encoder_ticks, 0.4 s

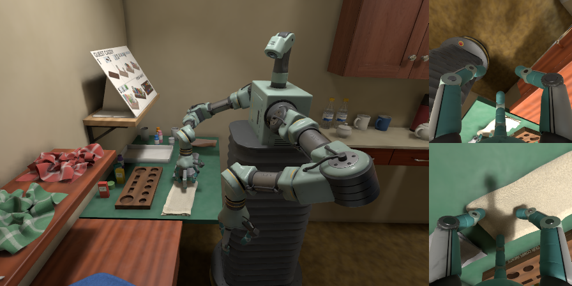R joints 64 22 -88 107 95 -99 89, 410 -18 831, 0 13 -99, 89 44 6, 62, tips 0 -39 147, 34 20 146, -34 19 146. L joints 25 96 -53 138 95 -79 -50, 245 417 904, 0 0 -100, 50 87 0, 60, tips 0 38 146, 33 -19 146, -33 -19 146. Torso joints 410. Base. Camera 357 964 1511, -7 -90 -43, -100 7 4
2779,2295,1042,3269,3130,926,3060,62,0,-39,147,34,20,146,-34,19,146,2328,3145,1451,3619,3129,1144,1482,60,0,38,146,33,-19,146,-33,-19,146,410,0,0,2048

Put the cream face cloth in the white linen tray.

2770,2296,1043,3264,3123,933,3048,62,0,-39,147,34,20,146,-34,19,146,2328,3145,1451,3618,3130,1143,1481,60,0,38,146,33,-19,146,-33,-19,146,410,0,0,2048
